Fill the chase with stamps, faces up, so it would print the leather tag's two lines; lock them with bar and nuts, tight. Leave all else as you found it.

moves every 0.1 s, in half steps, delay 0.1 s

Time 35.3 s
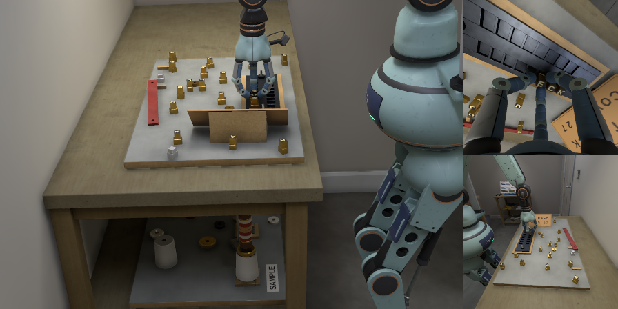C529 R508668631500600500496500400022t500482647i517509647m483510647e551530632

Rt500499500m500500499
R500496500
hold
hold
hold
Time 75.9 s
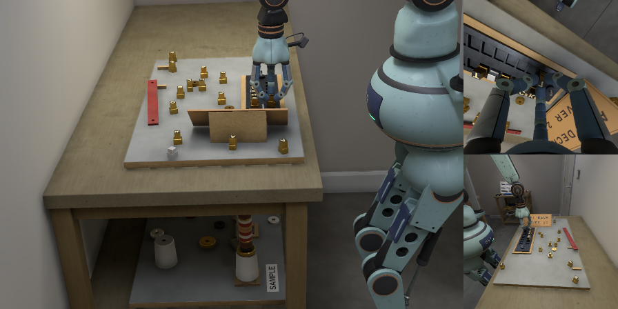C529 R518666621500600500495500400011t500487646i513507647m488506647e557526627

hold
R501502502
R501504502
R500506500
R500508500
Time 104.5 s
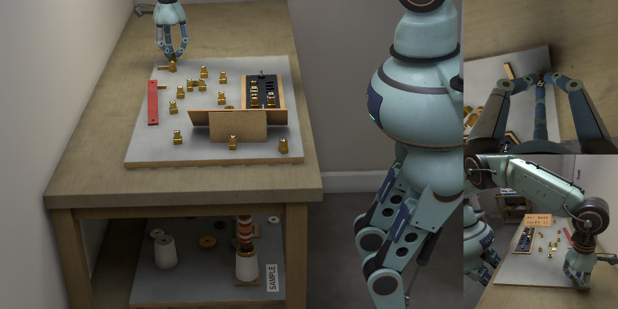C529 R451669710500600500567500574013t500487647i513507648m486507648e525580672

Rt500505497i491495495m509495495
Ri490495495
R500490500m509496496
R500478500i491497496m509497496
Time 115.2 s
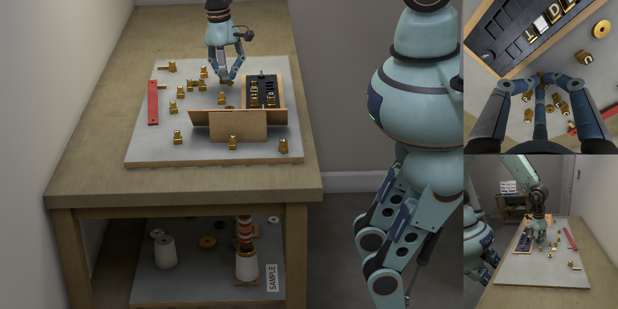C529 R492667654503600492407499463009t500490645i513505646m487506646e544537646

R506498501486492540500
R506500501488492539500
R504500502490492535500
R504500502493494529500
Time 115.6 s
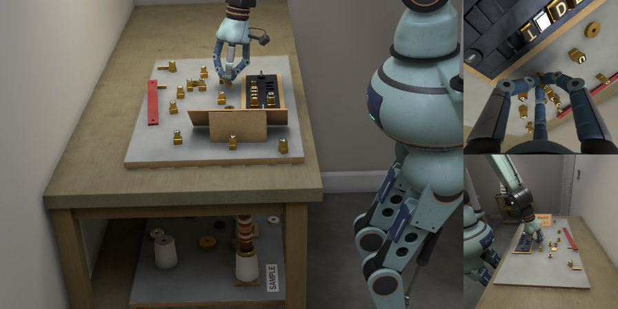C529 R492667654475595482414470459009t500490645i513505646m487506646e550533650

R503500503497496521500
R500500500497498513500
hold
hold
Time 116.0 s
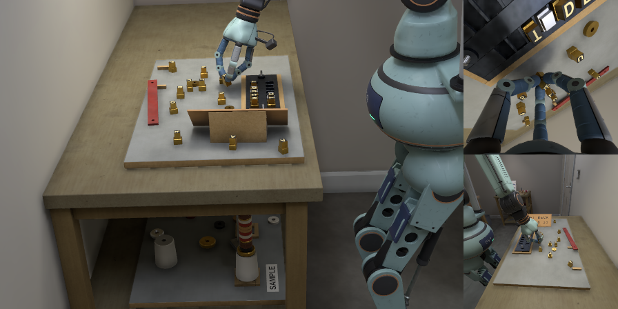C529 R492667654466592480418461459009t500490645i513505646m487506646e551532651

hold
R500504500
R500508500
R500510500
R500510500
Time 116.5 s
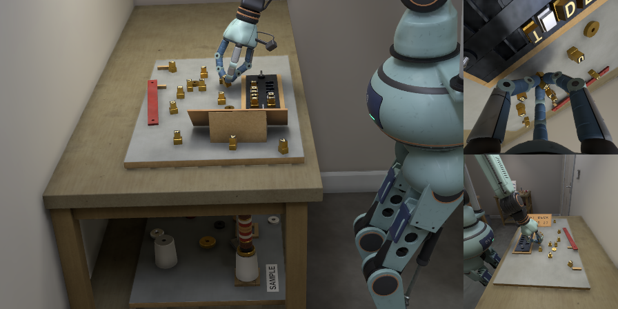C529 R492668654466592480418460459009t500490645i513505646m487506646e550533652

R500510500
R500506500
hold
R500500500
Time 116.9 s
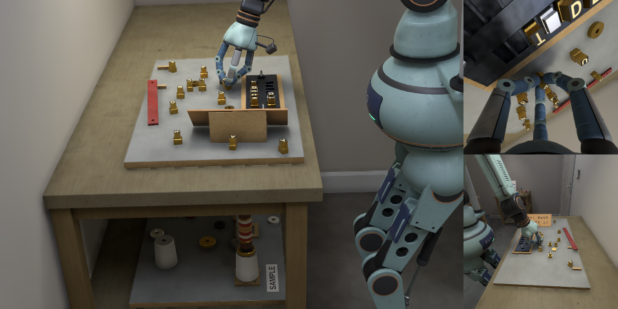C529 R492669654466592480418460459009t500490645i513505646m487506646e549534652

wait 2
Ri497499499m503499499
Ri499500500m501500500
Rt500498500i502501500m498501500
Rt500495500i504502500m496502500
Rt500491501i506504500m494504500
R500500500500498500500t500491501i505505500m495504500
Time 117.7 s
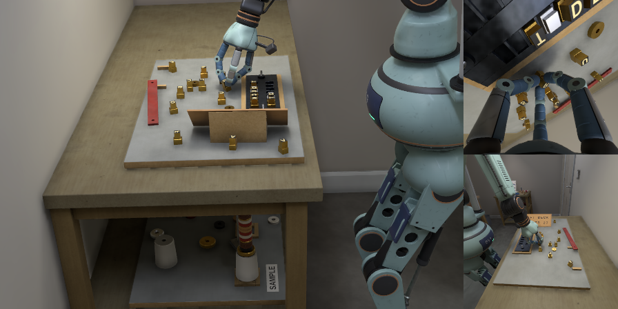C529 R492669654466592480418460459015t500487645i516506646m485507646e549534652

Rt500493501i503504500m497503500
Rt500496501i501502500
hold
hold
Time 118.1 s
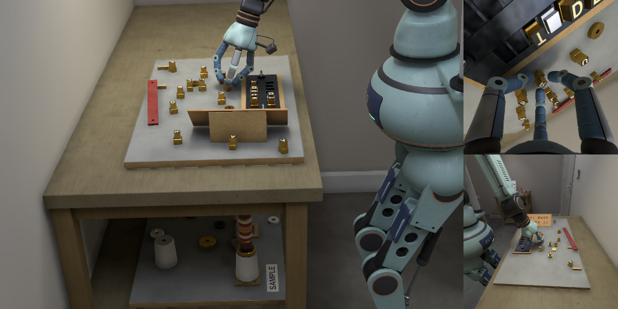C529 R492670654466592480418460458027t500479646i519511646m481510646e549534652

R501494502
R504486502
R505478503
R505478503
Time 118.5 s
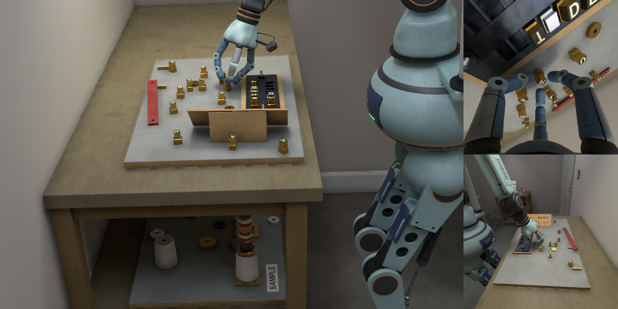C529 R493667655466592480418460458028t500479646i519511646m481510646e551532652

R505480503
R504484502
hold
hold
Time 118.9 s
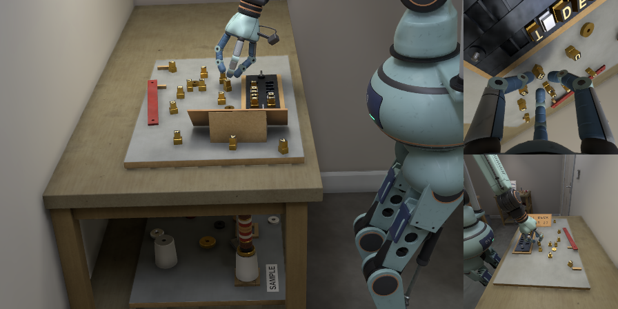C529 R494663655466592480418460458028t500479646i519511646m481510646e554530651

hold
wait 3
R500498500
R500496500
R500494500
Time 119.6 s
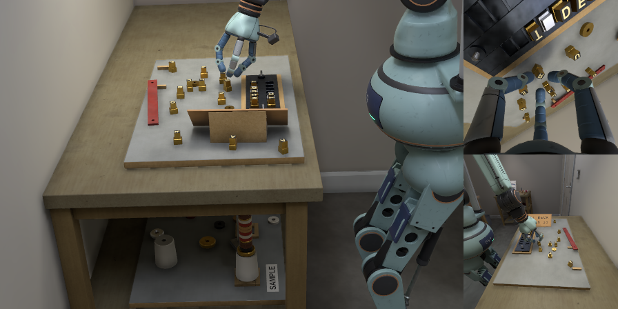C529 R493663655466592480418460458028t500479646i519511646m481510646e554530651

R500492500
R500492500502500499500
R499496498503502495500
R495498497507502486500
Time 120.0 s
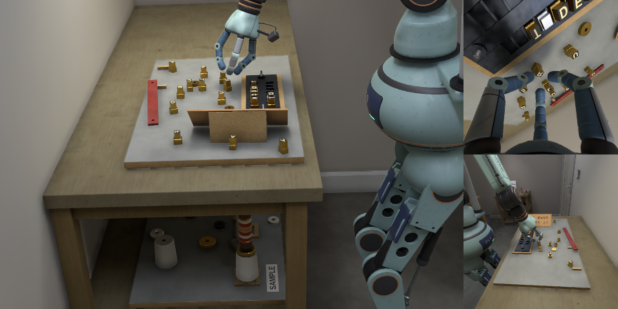C529 R494662655467592480418461458028t500479646i519511646m481510646e555529651

R492498494511502478500
R491500492514502473500
R489500493517504470500
R491502495517504470500
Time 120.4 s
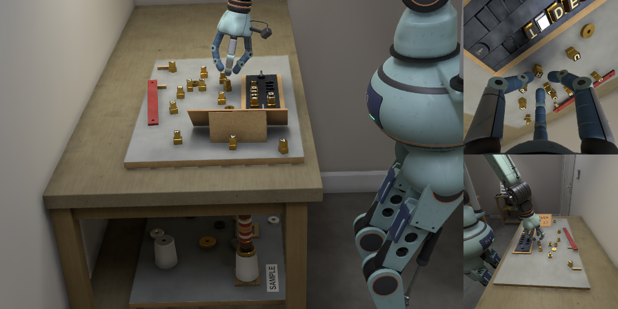C529 R492662654485598490412483457028t500479646i519511646m481510646e552530646

R492504496517502473500
R495508497513502481500
R496508498508502491500
R500506500
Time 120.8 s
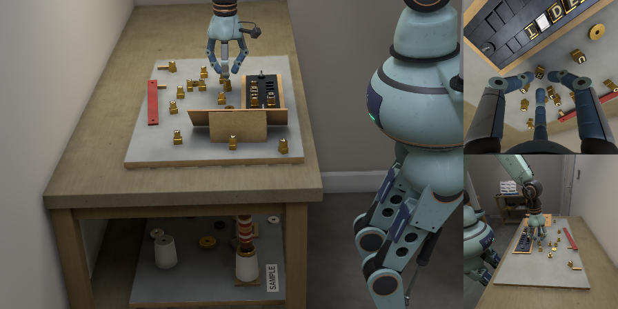C529 R491663654499600500410499457028t500479646i519511646m481510646e547533643

hold
hold
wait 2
R500500500499500498500
hold
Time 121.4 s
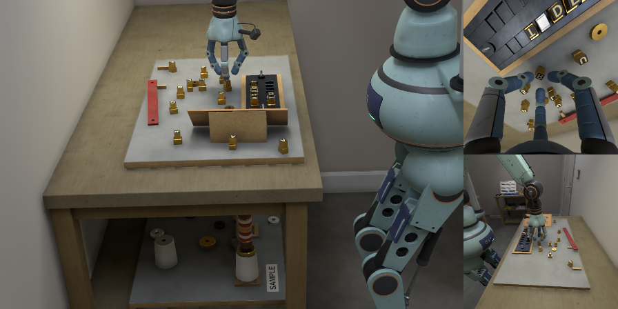C529 R491663654500600500410500457028t500479646i519511646m481510646e546534643

hold
R501506502500496500500
R501514502500492500500
R501520502500492500500
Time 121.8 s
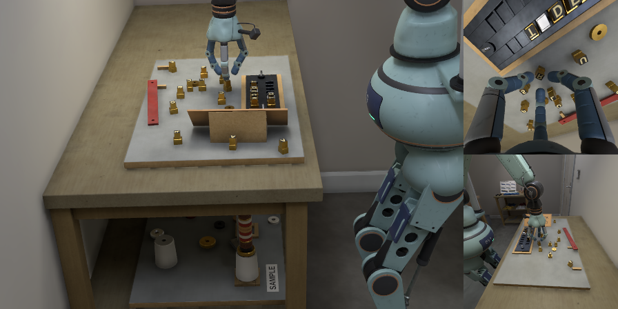C529 R491664654500600500411500455028t500479646i519511646m481510646e546535643

R501524502500494500500
R501520502
R500516500t500505500i496498500m504499500
R500510500
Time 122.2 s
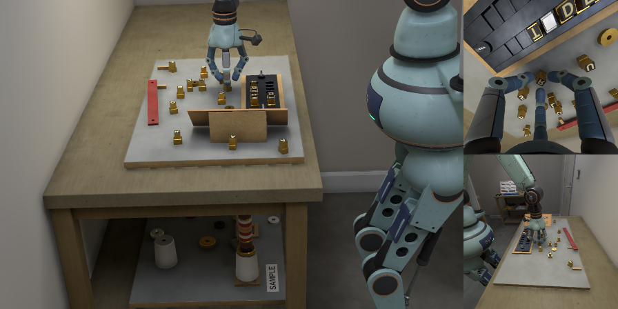C529 R492669654500600500412500452027t500479646i519511646m481510646e543537644

Rt500505500m504498500
R500500500t500505500i496498500m504498500
Rt500505500i496498500m504498500
Rt500505500i496498500m504498500
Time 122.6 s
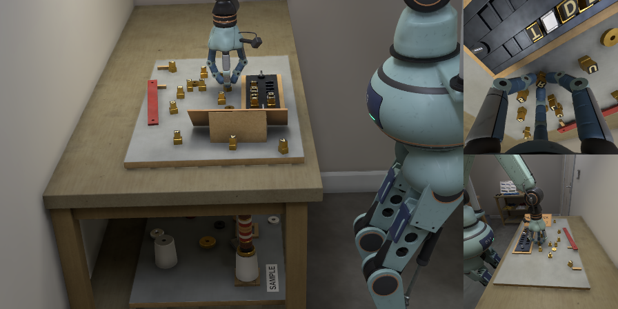C529 R492669654500600500412500452017t500485647i515508646m485509646e543537644

Rt500505500i496498500m504498500
Rt500502499i497499499m503498499
Rt500504497i493497496m506496496
hold
